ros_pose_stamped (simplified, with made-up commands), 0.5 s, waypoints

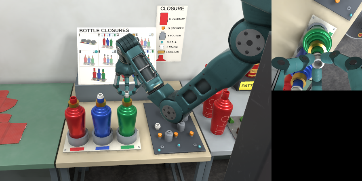R 461 240 261, 0 0 -100, -99 15 0, 15, tips 0 -13 151, 14 8 151, -15 9 151. Base. Camera -422 391 839, 82 -18 -54, -19 -98 2
pose: {position: {x: 0.4605, y: 0.2402, z: 0.2613}, orientation: {x: 0.653, y: -0.758, z: 0.000, w: 0.001}}
gripper: {position: 0.0147}
thumb: {thumb_x: 0.0000, thumb_y: -0.0128, thumb_z: 0.1512}
index: {index_x: 0.0144, index_y: 0.0083, index_z: 0.1513}
middle: {middle_x: -0.0152, middle_y: 0.0088, middle_z: 0.1511}
base: {forward: 0.0000, left: 0.0000, turn_left: 0.000}

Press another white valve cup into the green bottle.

pose: {position: {x: 0.4605, y: 0.2394, z: 0.2373}, orientation: {x: 0.653, y: -0.758, z: 0.000, w: 0.001}}
gripper: {position: 0.0362}
thumb: {thumb_x: 0.0000, thumb_y: 0.0208, thumb_z: 0.1265}
index: {index_x: -0.0264, index_y: -0.0146, index_z: 0.1125}
middle: {middle_x: 0.0258, middle_y: -0.0132, middle_z: 0.1131}
base: {forward: -0.0001, left: 0.0000, turn_left: 0.000}
